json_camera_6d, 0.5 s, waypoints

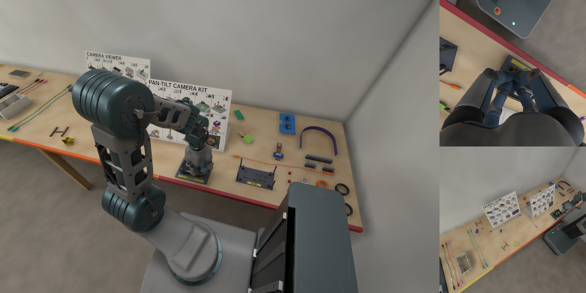R -80 97 796, 0 64 77, -88 -37 30, 2, tips 0 -11 158, 11 0 159, 0 11 159, -11 0 158. Base. Head -74 50. Camera 752, 0 -64 -77
{"arm": {"position": [-0.080, 0.097, 0.796], "rotation": [-0.475, 0.674, -0.566, -0.880, -0.365, 0.304], "gripper": 0.002, "thumb": [0.000, -0.011, 0.158], "index": [0.011, 0.000, 0.159], "middle": [0.000, 0.011, 0.159], "ring": [-0.011, 0.000, 0.158]}, "base": [0.000, 0.000, 0.000], "head": [-1.299, 0.878]}

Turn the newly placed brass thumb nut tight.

{"arm": {"position": [-0.080, 0.099, 0.797], "rotation": [0.590, 0.621, -0.517, -0.808, 0.448, -0.383], "gripper": 0.000, "thumb": [0.000, -0.006, 0.156], "index": [0.004, 0.000, 0.155], "middle": [0.000, 0.004, 0.155], "ring": [-0.005, 0.000, 0.155]}, "base": [0.000, 0.000, 0.000], "head": [-1.298, 0.878]}
